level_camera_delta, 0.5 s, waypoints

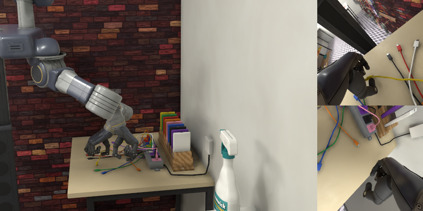R -146 647 1556, -21 89 -41, 87 36 33, 10, tips 18 29 106, 18 65 108, 6 43 74, -10 40 66, -21 39 60. L -273 702 1737, 0 100 0, 99 0 15, 15, tips 17 -26 107, 17 -68 108, 6 -44 74, -10 -40 66, -21 -39 60. Base. Camera 739, 0 26 97, 100 1 0

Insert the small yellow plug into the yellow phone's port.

R500500500500500500499t500500500i500500499m501500500r500500500l500500500 L501456490502462492499t500500500i500499500m500500500r500500499l500500500 B500500500
